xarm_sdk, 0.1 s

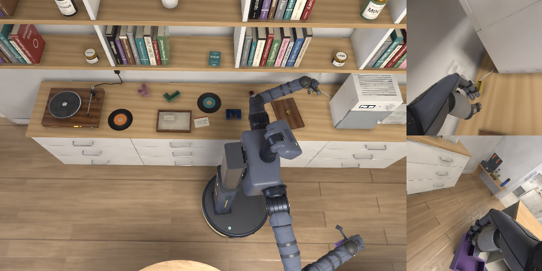R 497 -406 117, 0 0 -100, 97 26 0, 0, tips 16 39 125, 24 52 126, 7 53 126, -10 43 56, -22 42 51. L 529 544 163, 9 -1 -100, -83 -55 -8, 12, tips 15 -33 125, 24 -60 125, 6 -60 125, -10 -40 66, -22 -39 59. Base. Camera -317 -477 1829, 5 42 -91, 99 -11 0
right.set_servo_cartesian([496.9, -406.2, 117.4, 180.0, 0.0, 105.1])
right.set_gripper_position(0)
right.move_thumb(15.7, 39.3, 124.6)
right.move_index(24.0, 51.9, 126.1)
right.move_middle(6.8, 52.9, 125.6)
right.move_ring(-10.5, 42.5, 55.8)
right.move_little(-21.9, 41.8, 51.2)
left.set_servo_cartesian([529.0, 543.7, 162.6, -175.6, -3.3, -57.0])
left.set_gripper_position(102)
left.move_thumb(15.0, -33.5, 124.5)
left.move_index(23.7, -59.8, 125.4)
left.move_middle(5.9, -60.3, 125.2)
left.move_ring(-10.0, -40.2, 65.9)
left.move_little(-21.6, -38.8, 59.4)
base.move(0.0, 0.0, 0.0)

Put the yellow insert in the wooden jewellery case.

right.set_servo_cartesian([496.5, -406.5, 117.7, 180.0, 0.0, 105.1])
right.set_gripper_position(4)
right.move_thumb(18.5, 56.6, 117.9)
right.move_index(21.5, 43.0, 122.7)
right.move_middle(5.9, 45.4, 122.1)
right.move_ring(-10.7, 42.8, 55.4)
right.move_little(-21.1, 41.0, 52.1)
left.set_servo_cartesian([548.1, 566.8, 162.5, -174.1, -4.1, -47.6])
left.set_gripper_position(104)
left.move_thumb(15.0, -33.3, 124.5)
left.move_index(23.7, -60.1, 125.6)
left.move_middle(5.8, -60.4, 125.3)
left.move_ring(-10.1, -40.3, 65.5)
left.move_little(-21.0, -38.7, 59.0)
